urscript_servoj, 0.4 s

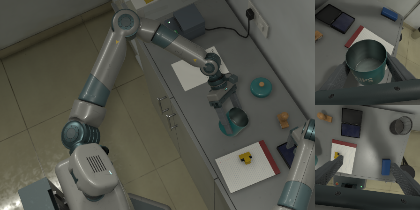R joints 120 24 -106 68 -64 98 -139, 697 -191 299, 0 0 -100, 0 -100 0, 128. L joints 113 43 -123 103 -36 38 -25, 615 91 130, 3 -71 -70, -80 -44 41, 86. Torso joints 649. Camera 200 -524 1864, 10 43 -90, 90 -42 -11
servoj([2.0967, 0.4250, -1.8449, 1.1790, -1.1163, 1.7122, -2.4198]) # right
rq_move(0) # right
servoj([1.9729, 0.7487, -2.1390, 1.7948, -0.6302, 0.6669, -0.4300]) # left
rq_move(85) # left
set_torso([0.649])

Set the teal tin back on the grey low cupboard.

servoj([1.9290, 0.8598, -2.1759, 1.9148, -0.8024, 0.3729, -0.6021]) # left
rq_move(105) # left
